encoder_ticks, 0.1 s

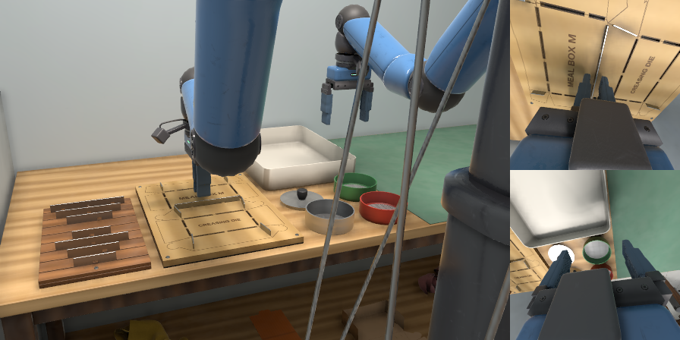R joints 0 32 81 0 -113 1, 612 -212 152, 0 0 -100, 0 -100 0, 94. L joints -6 18 82 0 -101 -82, 545 164 39, 0 0 -100, -100 -2 0, 18. Torso joints 704. Base. Camera -406 377 446, 88 -31 -35, -33 -94 1
2043,2416,2964,2049,764,2054,94,1976,2257,2983,2049,904,1112,18,704,0,0,2048

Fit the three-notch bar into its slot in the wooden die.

2043,2416,2963,2048,764,2055,94,2031,2272,2965,2048,905,1057,18,704,0,0,2048
